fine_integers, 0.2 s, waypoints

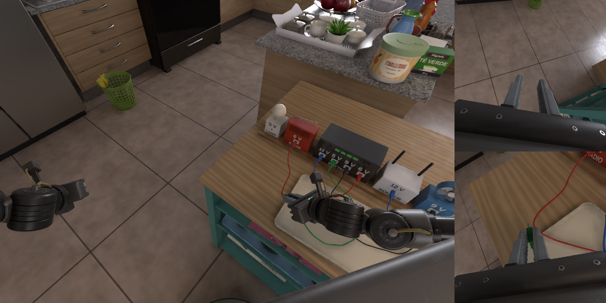R 402 -301 76, 69 17 -71, 23 -97 0, 11. L 571 318 143, 70 6 -71, 9 -100 0, 27. Camera 125 -21 712, 62 -17 -77, -27 -96 0
40201,-30083,7620,-28018,-3298,-11612,1085,57124,31814,14313,-28698,-1251,-11823,2670

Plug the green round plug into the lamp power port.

44364,-29850,8107,-28754,-986,-11916,0,57122,31817,14316,-28698,-1263,-11826,2670
